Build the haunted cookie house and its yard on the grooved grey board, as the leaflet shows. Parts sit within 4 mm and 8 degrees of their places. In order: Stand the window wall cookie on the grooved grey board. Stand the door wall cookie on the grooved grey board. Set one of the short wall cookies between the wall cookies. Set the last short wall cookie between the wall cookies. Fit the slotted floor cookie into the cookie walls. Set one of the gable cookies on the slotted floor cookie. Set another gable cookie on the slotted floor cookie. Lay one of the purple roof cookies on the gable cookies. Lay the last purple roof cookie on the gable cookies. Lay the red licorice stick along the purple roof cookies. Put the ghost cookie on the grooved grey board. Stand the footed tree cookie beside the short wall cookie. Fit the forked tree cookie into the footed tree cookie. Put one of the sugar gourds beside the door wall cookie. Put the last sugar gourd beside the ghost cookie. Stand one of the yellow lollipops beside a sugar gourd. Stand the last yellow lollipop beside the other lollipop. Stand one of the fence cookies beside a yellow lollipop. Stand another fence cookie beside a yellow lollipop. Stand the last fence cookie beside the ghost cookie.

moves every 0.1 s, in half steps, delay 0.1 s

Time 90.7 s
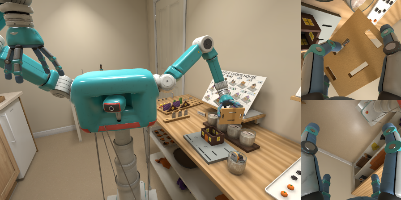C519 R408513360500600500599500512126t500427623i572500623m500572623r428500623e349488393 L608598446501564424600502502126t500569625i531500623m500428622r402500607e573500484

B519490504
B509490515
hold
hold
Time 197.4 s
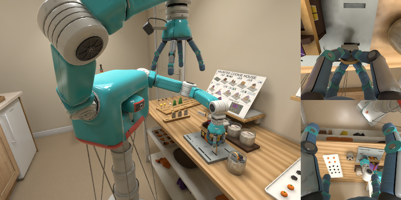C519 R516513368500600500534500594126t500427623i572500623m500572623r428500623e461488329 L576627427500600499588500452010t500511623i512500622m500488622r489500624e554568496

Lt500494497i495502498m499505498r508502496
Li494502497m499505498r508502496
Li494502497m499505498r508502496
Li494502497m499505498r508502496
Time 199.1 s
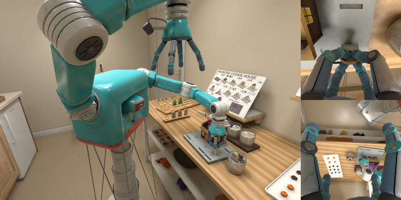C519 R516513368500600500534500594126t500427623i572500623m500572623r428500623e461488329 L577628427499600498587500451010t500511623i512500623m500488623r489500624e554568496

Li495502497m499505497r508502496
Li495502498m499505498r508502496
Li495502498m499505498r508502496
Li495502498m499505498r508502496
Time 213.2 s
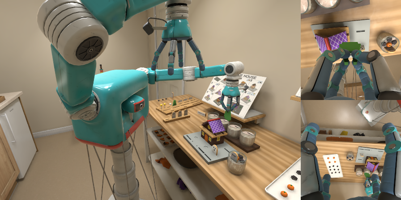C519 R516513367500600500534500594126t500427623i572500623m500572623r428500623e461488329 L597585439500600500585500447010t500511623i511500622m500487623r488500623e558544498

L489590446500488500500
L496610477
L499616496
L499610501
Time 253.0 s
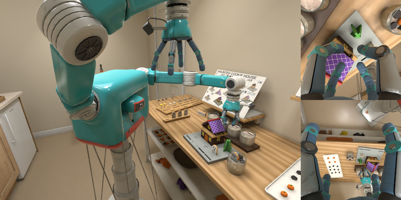C519 R515513367500600500534500594126t500427623i572500623m500572623r428500623e460488329 L597598443499600500535501406035t500524623i525500623m500475623r475500623e558550502

L505492614500480500500
L502496611500480500500
L501496612500480500500
L499498613501480501500
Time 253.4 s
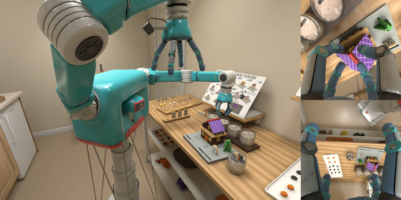C519 R516513367500600500534500594126t500427623i572500623m500572623r428500623e461488329 L598597467499600500549500413035t500524623i525500623m500475623r475500623e556550525

L497498613501480501500
L493498611500480500500
L491496613501478499500
L488496613501478499500
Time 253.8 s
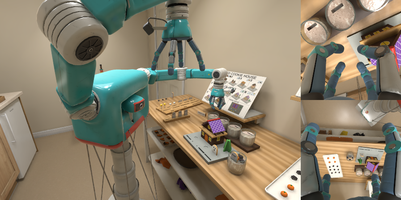C519 R516513368500600500535500594126t500427623i572500623m500572623r428500623e461488329 L597597491499600500562501421035t500524623i525500623m500475623r475500623e549549544

L488496613500480500500
L484496611500480500500
L481498611500478500500
L478498611500478500500
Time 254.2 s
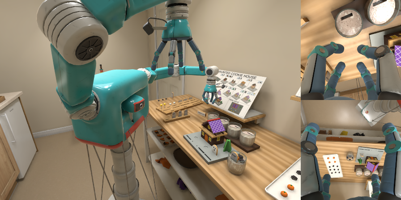C519 R516513368500600500534500594126t500427623i572500623m500572623r428500623e461488329 L594597515499600500573501432035t500524623i525500623m500475623r475500623e537544559

L476498611500480500500
L474498609501480499500
L473496608501480499500
L470496607500480500500
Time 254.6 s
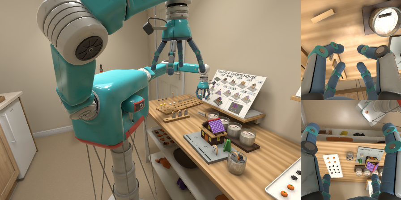C519 R515513368500600500534500594126t500427623i572500623m500572623r428500623e461488329 L589597538500600500583500444035t500524623i525500623m500475623r475500623e524537570

L467498607500478500500
L464498607500478500500
L462498607500480500500
L459498604500480500500
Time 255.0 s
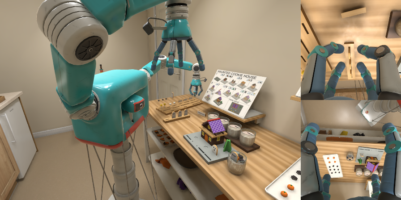C519 R515513368500600500534500594126t500427623i572500623m500572623r428500623e461488329 L581597562500600500591500458035t500524623i525500623m500475623r475500623e512527575

L458498602500480500500
L456498604500480500500
L455498602500478500500
L452498599501478499500
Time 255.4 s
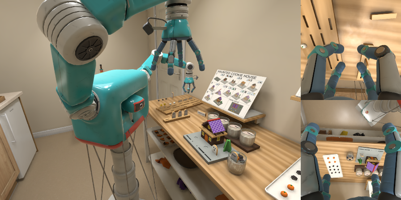C519 R515513368500600500534500594126t500427623i572500623m500572623r428500623e461488329 L572597584500600499596500473035t500524623i525500623m500475623r475500623e504518576

L449498599501480499500
L446498599500480500500
L445500598500480500500
L442502597500480500500
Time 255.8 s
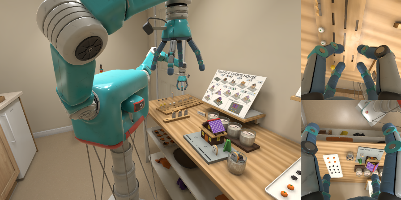C519 R515513368500600500534500594126t500427623i572500623m500572623r428500623e461488329 L561597605500600500599500488035t500524623i525500623m500475623r475500623e501515575

L442508595500482500500
L452538578500484500500
L464570559500488500500
L480594531501492501500
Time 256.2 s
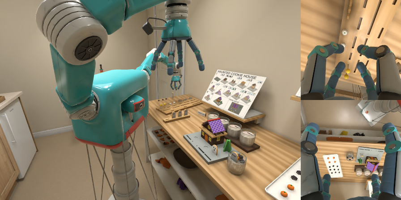C519 R515513368500600500535500594126t500427623i572500623m500572623r428500623e460488329 L550605622501600499600499500035t500524623i525500623m500475623r475500623e503520577

L494604511
L499606501
L500602500
L499578501
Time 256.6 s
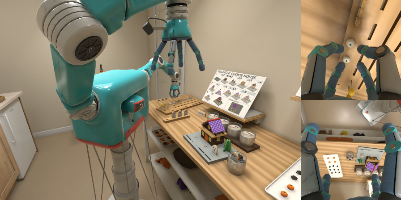C519 R515513368500600500534500594126t500427623i572500623m500572623r428500623e460488329 L549628624500600500600500502035t500524623i525500623m500475623r475500623e508534579

L499552499
L499522499
hold
hold
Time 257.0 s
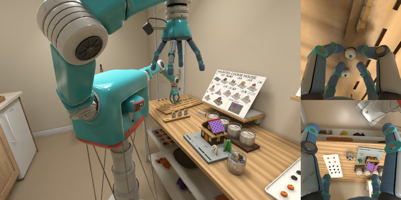C519 R515513368500600500535500594126t500427623i572500623m500572623r428500623e460488329 L549635623500600500600500501035t500524623i525500623m500475623r475500623e509540579

L499508501t500496500i495500500m500504500r504500500
L499518501499500501500t500496498i495500498m500505498r505500498
L499514501t500497500i497500500m500503500r503500500
Lt500497499i496500499m500504499r503500499
L499498499t500495498i492500497m500508497r507500497
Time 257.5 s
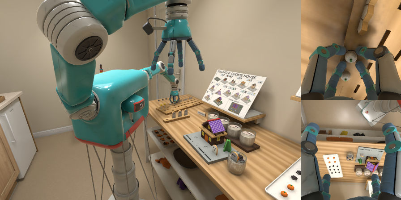C519 R516513368500600500534500594126t500427623i572500623m500572623r428500623e460488329 L549638624499600500600501501028t500521623i521500623m500479623r479500622e510542579

Lt500499500i498500500m500502500r501500500
Lt500502501i502500501m500498501r499500501
Lr497500502
L499496499501500501500m500497501
